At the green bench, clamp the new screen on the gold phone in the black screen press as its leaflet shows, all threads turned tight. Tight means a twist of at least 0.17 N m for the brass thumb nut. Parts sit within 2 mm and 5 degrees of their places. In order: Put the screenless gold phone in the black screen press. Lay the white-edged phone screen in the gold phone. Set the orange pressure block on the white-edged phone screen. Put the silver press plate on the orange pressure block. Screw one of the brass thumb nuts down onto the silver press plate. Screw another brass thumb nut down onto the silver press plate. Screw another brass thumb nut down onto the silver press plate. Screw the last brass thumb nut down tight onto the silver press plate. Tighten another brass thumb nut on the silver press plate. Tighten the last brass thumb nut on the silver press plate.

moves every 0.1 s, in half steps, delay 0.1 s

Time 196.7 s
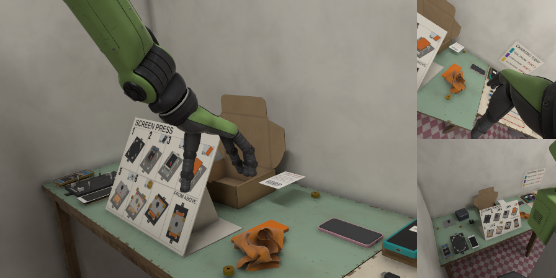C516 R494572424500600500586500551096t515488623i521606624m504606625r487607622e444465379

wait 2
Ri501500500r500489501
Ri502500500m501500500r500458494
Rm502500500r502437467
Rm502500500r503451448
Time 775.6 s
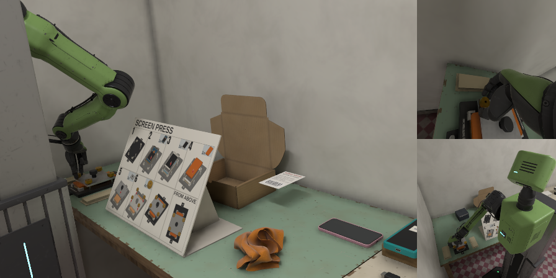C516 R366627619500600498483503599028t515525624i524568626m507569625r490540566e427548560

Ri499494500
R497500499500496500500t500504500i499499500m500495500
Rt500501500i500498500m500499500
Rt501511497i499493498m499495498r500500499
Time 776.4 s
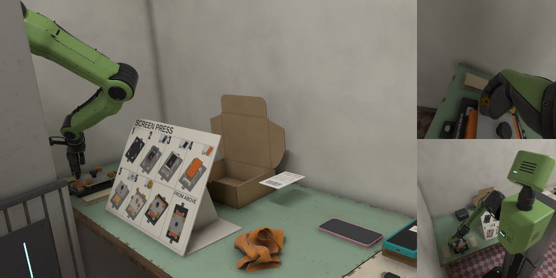C516 R366628619500600501466500594016t514531624i524561625m506563625r490540563e430543562

R500498500500502500500t504528489i497485495
R501500502498514501500r500501497
R503500501496528500500
R503500501493536499500r500501497
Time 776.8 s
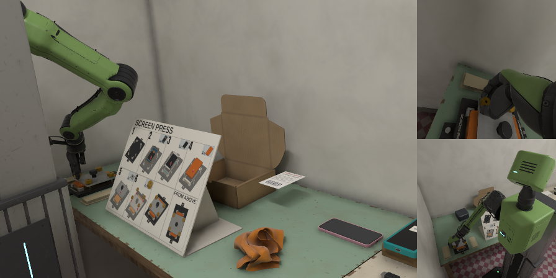C516 R366627619500600499475501597016t513531624i525560626m507563625r490541559e429544561

R505500502493536499500
R505500502496536500500t508528488m499485493r500501498
R507500501496536500500
R509500500496538500500
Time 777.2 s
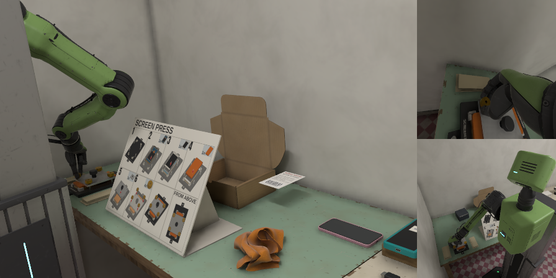C516 R366627619499600496496504600016t512530624i525560625m507563625r490542557e427548560

R508500499495536498500
R508500499497524497500
hold
hold
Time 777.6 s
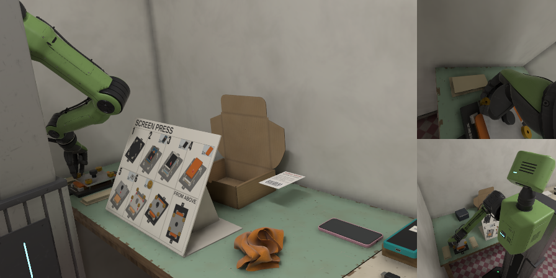C516 R366627619497600493516507599016t514531624i525558625m508563625r490542557e423552560

R506502499t505522492i497491496m498488495r500501499
R502502499t502508498i499497499m499496499r500501500
Rt500499500i500501500m500501500r500499500
Rt499498500i500502500m501502500r500499501
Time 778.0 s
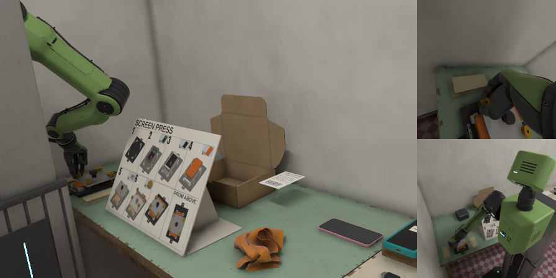C516 R366627619498600493516507598017t515530624i525559625m507564625r490543556e422552559

Rt500497500i500503500m501503500
Rt500497500i500504500m500504500
R502500499500500500500t500497500i500507500m499505500r500499504
Rt500499500i499507499m499505500r500499505
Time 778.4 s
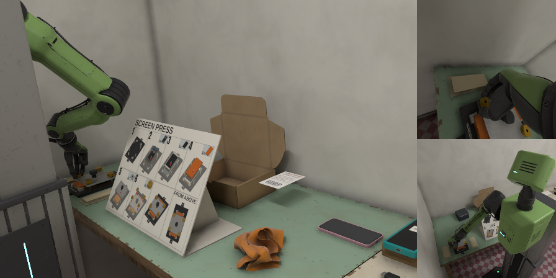C516 R366627619498600493517507598025t515526624i525564625m508567625r490542557e422552559

R500500500500494500500i499504500m499504501r500498506
R500500500504468500500i499501500m499503501r500499505
R499500498509438500500i500499500
R500502496511422500500i500499500r500500502
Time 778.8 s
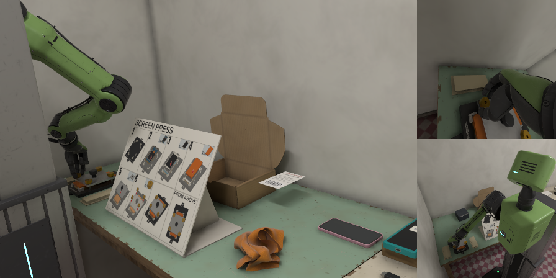C516 R366627619499600495502505600030t515525624i524569625m506571625r490540564e424551560

R499502494513424501500t500504500i500497500m500497500
R500500496509450500500i500496500m500495500r500500501
Rt500504500i500496500m500495500
Rt500503500i500496500m500495500
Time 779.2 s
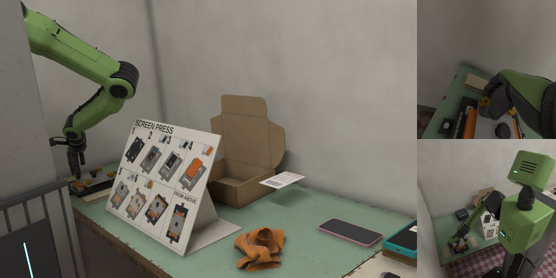C516 R366627618500600502460498591023t515529624i524566625m506568626r490540566e431542562

R498500501t500503500i500496500m500494500
Rt500499500i499500500m500494500
Rt501505499i499497499m500497499
Rt502517495i499492497m500493496r500501498
Rt503526490i498488496m500489494r500500497
Rt502520493i499491497m500491496r500500497
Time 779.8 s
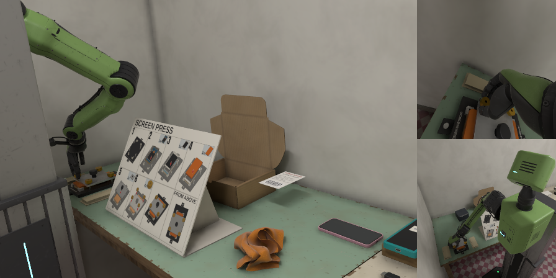C516 R366627619500600502460498592019t515530624i524563625m506564626r490540566e431542563

Rt502520493i498490497m500490496r500500497
Rr500500497
R500500500500502500500t501521493i498489497r500500497
R500500500498514501500m499489496r500501497
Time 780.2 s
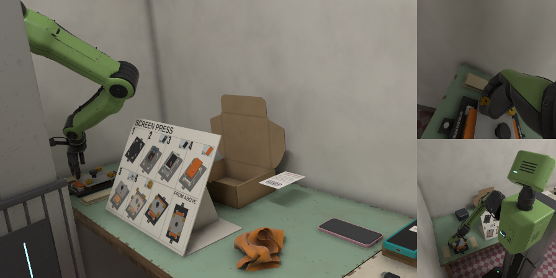C516 R366627619500600502460498592017t516531624i524563625m507564625r490540561e431542562

R501500502496526500500t501522492r500501497
R502500504494534501500m499489495r500501497
R503500503493536499500t504524491i498489496r500501498
R505500502493536499500t505526490i498488496m500488495
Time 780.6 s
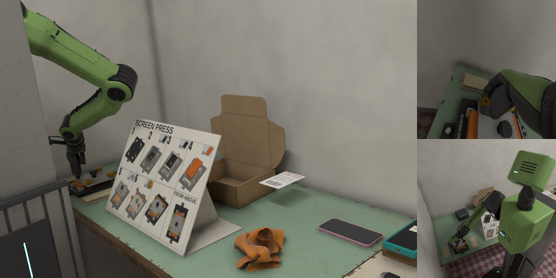C516 R366627619500600499474501597016t513531624i524562625m506563625r490542557e429544561

R505500502495536498500t506528489m500488495r500501499
R507500501496538500500t507528489
R507500501496536500500
R506500499497524499500t510528489
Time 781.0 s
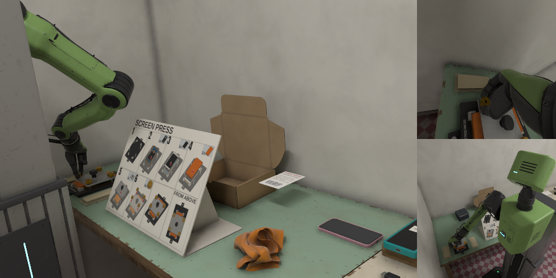C516 R366627619499600495499505600016t511531624i525561625m507563625r490543556e426549560

hold
Rt511528488i496487495
hold
Rt506522492i497488496m499494498
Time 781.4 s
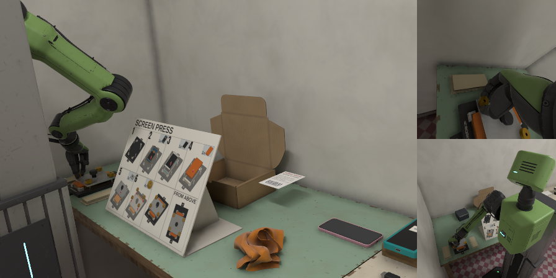C516 R367627619498600494510506599014t513532624i525563625m506559624r490543556e425550560

R498500501t502507498i499495499m500498499
Rt499499500i501500500m500501500
R497500499t500498500i501502500m501503500
R497500499t500498500i500503500m500504500
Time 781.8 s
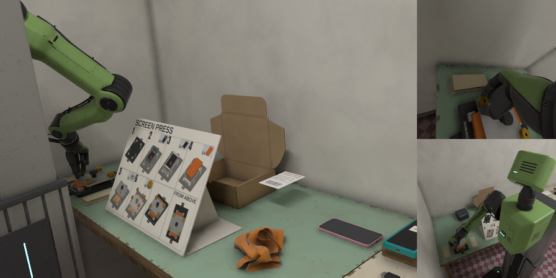C516 R367627619498600494510506599017t512530624i525563626m506560624r490543556e424550560

Rt500497500i500504500m500505500
Rt502496500i499503500m500505501r500498504
Rr500497506
Rt502499500i499500500r500498508
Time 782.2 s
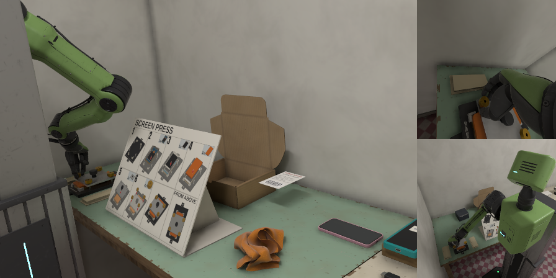C516 R367627619498600494510506599027t513526624i525568626m506566624r490541558e424550560

hold
R499500498500494500500i499500500m500501501r500500504
R497500499504468500500
R497500497509438500500
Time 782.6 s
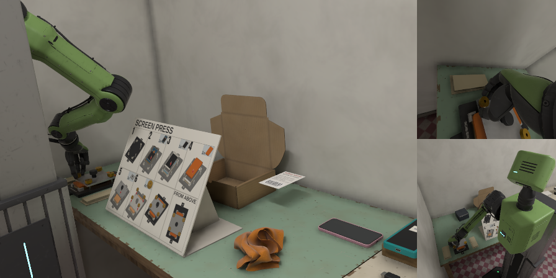C516 R367627619499600494508506599027t514525624i524568626m506567625r490540565e424550560

R498500496513422499500m500501500
R498500496513424501500t501503501i500495500m500496500
R498500496510450502500t501504501i500494500m500495500
Rt500505500i500494500m500495500
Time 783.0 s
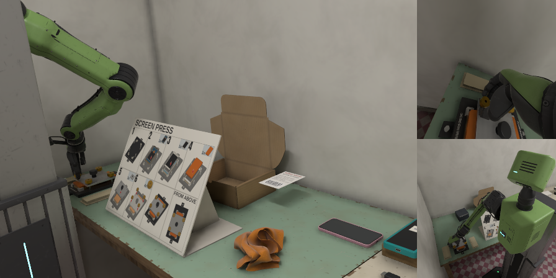C516 R366627619500600502461499592026t515526624i524567626m506567625r490540566e431542562

Rt500506500i500498500m500499500
Rt500506499
Rt501507498i499495498m500495498
Rt501517494i498488496m499489495r500501498
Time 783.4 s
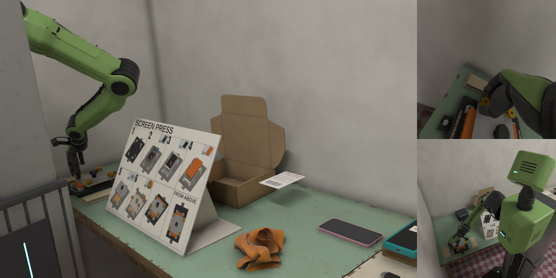C516 R366627618499600503453497588020t515530625i524564626m506565626r490540566e432540563

Rt503527489i498483494m499484493r500500497
Rt502521492i498487496m500488495r500500497
Rt501520493i498489497r500500497
R500500500500502500500r500500497
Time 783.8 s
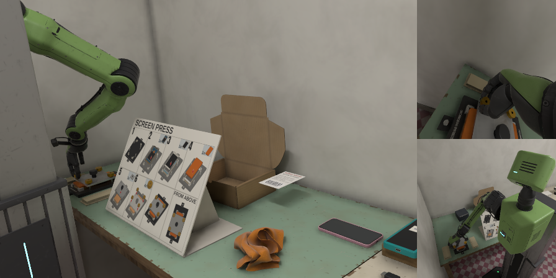C516 R366627618499600503454497588016t516531624i524561625m506564625r490540562e432540563

R501500502497514499500r500500497
R502500504495528498500
R503500503493534499500t502522492i497489496r500501497
R505500502493536499500t503525491i497488496m499487495
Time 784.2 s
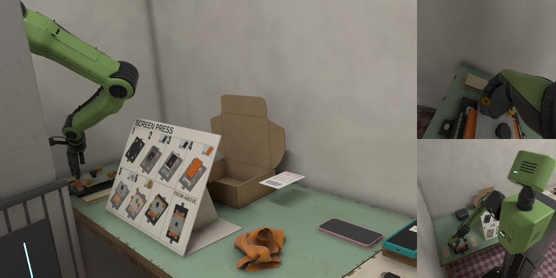C516 R366627619500600501465499594017t514531624i525561626m507564625r490540559e431542562

R505500502493536499500t504527489i497486494m499486494r500501498
R505500502493538499500t505529488i497485494m499485494r500501498
R507500501496538500500m499486494
R507500501496534500500t508529488r500501499
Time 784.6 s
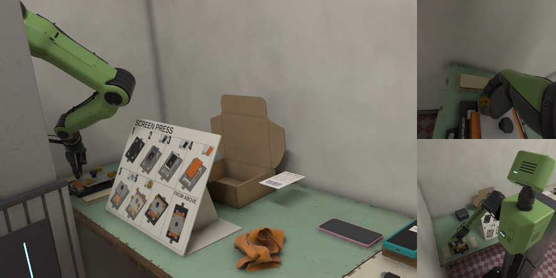C516 R366627619499600496490503599016t512531624i525560625m507563625r490542556e428546561

R509500500497522499500
hold
Rt511529488
R506502499499502498500
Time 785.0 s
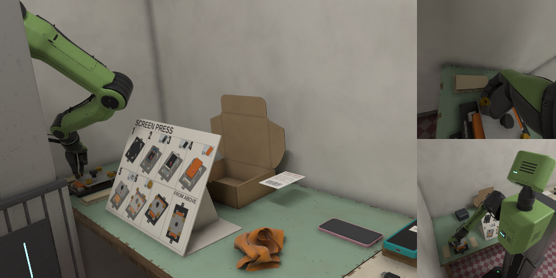C516 R366627619498600495502505600016t511531624i525560625m507562625r490543556e426549560

hold
hold
R502500499t509523492i497489496m499490496
R500500500t503508498i499496499m500497499
Rt500499500i500501500m500501500
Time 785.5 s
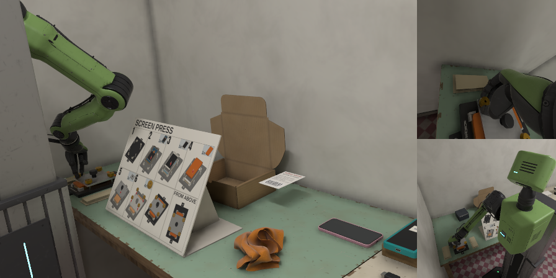C516 R366627619499600495502505600016t512531624i525561625m506562625r490543556e425549560

Rt500498500i500502500m500502500
Rt501497500i500503500m500503500
Rt501496500i500503500m500504500
Rt502496500i499505500r500498504
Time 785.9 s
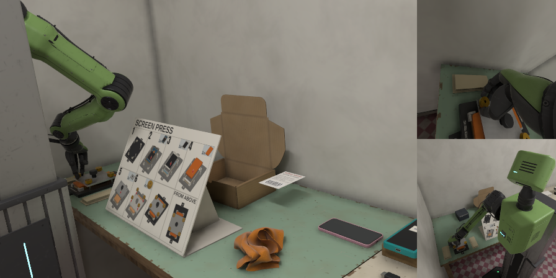C516 R367627619499600495503505600021t511528624i526564626m506564625r490543556e425549560

Rt502498500r500497506
Rt502500500i499502500m500501500r500498508
Rt502501500i499500500
R500500500504476500500i499500500m500501500r500500504
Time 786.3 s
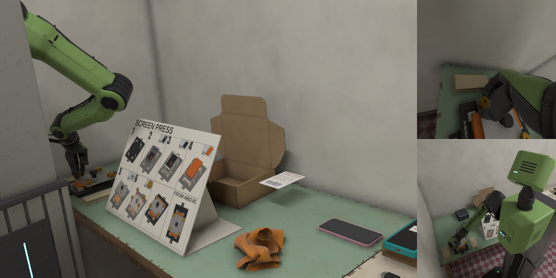C516 R367627619499600495503505600028t513525624i525568626m506567625r490540562e425549560

R499500498511432500500t501500500
R502500495513422501500t500505500i500494500m500495500
R501500497507454501500t500505500m500495500
Rt500505500i500494500m500495500
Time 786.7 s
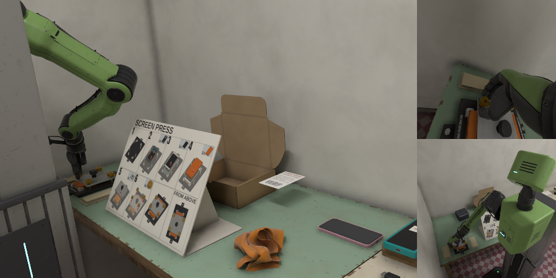C516 R367627619500600500468500595026t515526624i524567626m506567625r490540566e430543562

Rt500499500i500499499m500495500
R499500498500500500500t500501500i500497499m500499500
Rt502513497i499492498m500495498r500501499
Rt503525491i498487496m499490495r500500497
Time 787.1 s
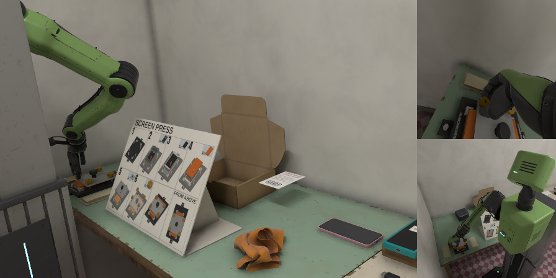C516 R366627619500600501463499593020t514528625i524564625m506563626r490540566e431542563

Rt504532487i497482494m499485493
Rr500500497
Ri496482493m499485493r500500497
R500500500498508501500t504530487
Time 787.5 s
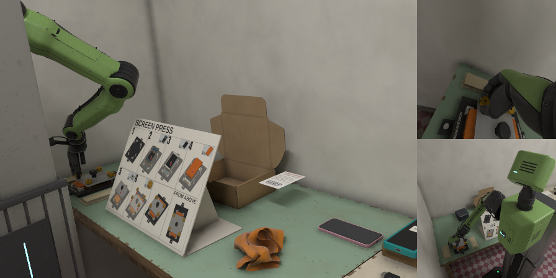C516 R367627619500600501463499593016t515531624i525562626m506562625r490540563e431542563

R500500500496522500500m500486493r500501497
R501500502495532498500
R501500502495536498500r500501497
R501500502494536501500
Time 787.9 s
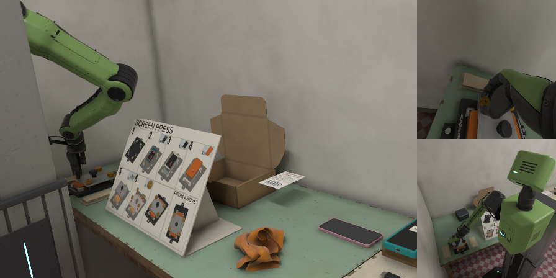C516 R366627619500600499475501597016t512531624i524561625m506562625r490541559e429544562

R503500501494536501500t509531487i497484494m499485493r500501498
R503500501496536500500
R503500501495538498500t513531487m499484493r500501499
R502500499496530500500
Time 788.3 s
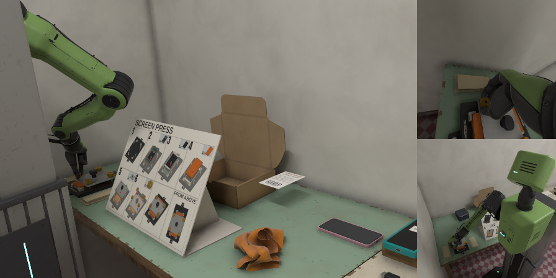C516 R366627619498600495503505600015t508531624i525560625m506562625r490542556e424550560

hold
R499498498500504500500t514531487m499487494r500501500
hold
Rt514531486i496483493m499488494
Rt508517495i498491497m499494497
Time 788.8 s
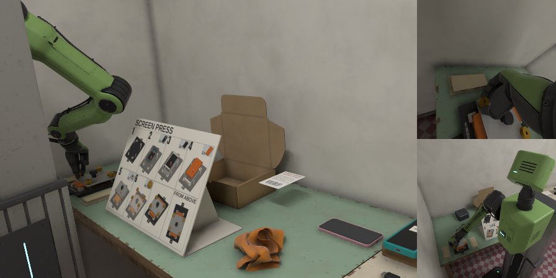C516 R367627619498600494513507599014t510532624i525561625m506559624r490543556e424551560

Rt499500500i501500500m501500500r500499500
R499500498t500499500i500501500m500502500
Rt500498500i500502500m500503500
Rt501497500i499503500m500503500
R499500498t502495500i500505500m500506500r500499502
